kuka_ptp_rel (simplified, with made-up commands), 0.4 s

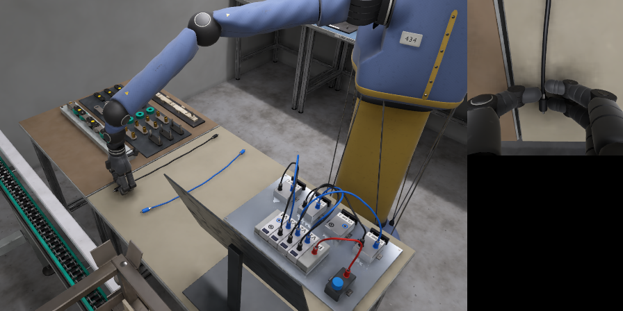R joints 74 68 -109 47 -56 16 17, 644 -982 4, 5 -4 -100, 52 86 0, 6, tips 0 -17 159, 15 8 160, -15 14 160. Torso joints 871. Base. Camera 1529 -246 1087, -73 -23 -65, -31 95 2

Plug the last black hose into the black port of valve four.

GRIP(0.1)
SET_thumb({thumb_x 0.0, thumb_y 13.2, thumb_z -7.2})
SET_index({index_x 0.0, index_y -8.1, index_z -5.5})
SET_middle({middle_x 0.0, middle_y -10.0, middle_z -4.9})
